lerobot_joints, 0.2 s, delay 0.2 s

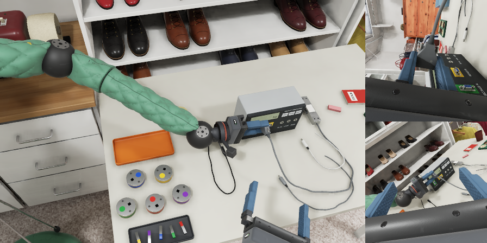R joints -40 38 55 122 113 -38 145, 487 -690 329, 95 29 -7, 26 -92 -29, 110. L joints 66 -15 -102 62 144 39 14, 790 -552 154, 71 -70 -3, 9 13 -99, 31. Torso joints 761. Camera 139 -671 946, 52 34 -79, 56 -83 1
{"right_j1.pos": -40.1, "right_j2.pos": 38.3, "right_j3.pos": 54.7, "right_j4.pos": 121.6, "right_j5.pos": 113.5, "right_j6.pos": -37.9, "right_j7.pos": 145.0, "right_grip.pos": 100, "left_j1.pos": 65.8, "left_j2.pos": -14.9, "left_j3.pos": -102.3, "left_j4.pos": 61.8, "left_j5.pos": 144.2, "left_j6.pos": 39.2, "left_j7.pos": 14.1, "left_grip.pos": 28, "t1.pos": 760.5}

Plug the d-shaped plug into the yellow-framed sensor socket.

{"right_j1.pos": -39.2, "right_j2.pos": 42.2, "right_j3.pos": 46.5, "right_j4.pos": 122.6, "right_j5.pos": 95.1, "right_j6.pos": -30.5, "right_j7.pos": 132.8, "right_grip.pos": 38, "left_j1.pos": 61.2, "left_j2.pos": -13.7, "left_j3.pos": -96.6, "left_j4.pos": 60.2, "left_j5.pos": 126.3, "left_j6.pos": 32.4, "left_j7.pos": 37.4, "left_grip.pos": 0, "t1.pos": 760.7}
